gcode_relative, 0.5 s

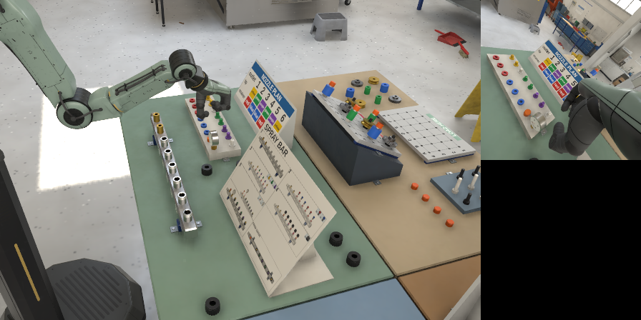R 549 -279 192, 2 0 -100, 100 -8 2, 16, tips 23 31 128, 23 80 129, 8 52 89, -14 48 79. Base. Camera -339 -1176 977, 60 52 -61, 67 -74 3

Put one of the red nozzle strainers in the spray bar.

G91 G1 X55.3 Y90.2 Z-43.0 A-0.1 B-0.3 C-1.1 S17.9
M100 (thumb) 0.1 1.1 -0.3
